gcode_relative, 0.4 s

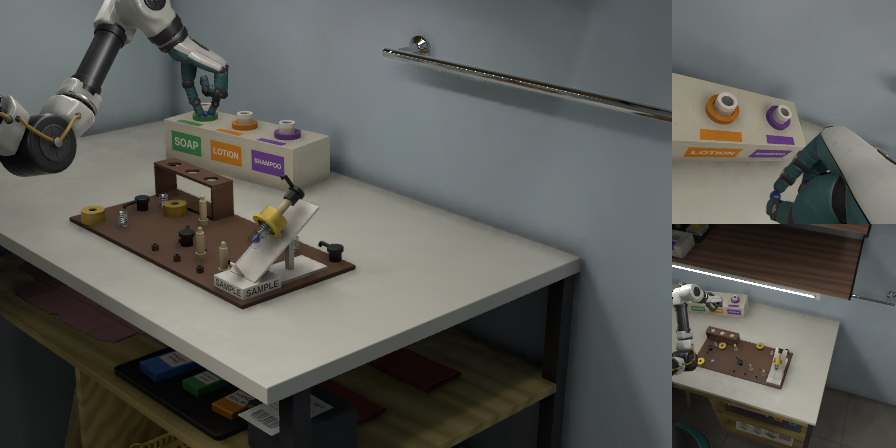R 558 -425 957, 0 0 -100, 66 -75 0, 0, tips 15 35 125, 16 57 126, 7 44 69, -9 40 62, -21 39 56. Base. Camera -1131 -1425 1469, 86 38 -35, 40 -91 0

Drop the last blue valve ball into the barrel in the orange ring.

G91 G1 X86.5 Y1.0 Z-2.6 A0.1 B0.1 C7.8 S0.6
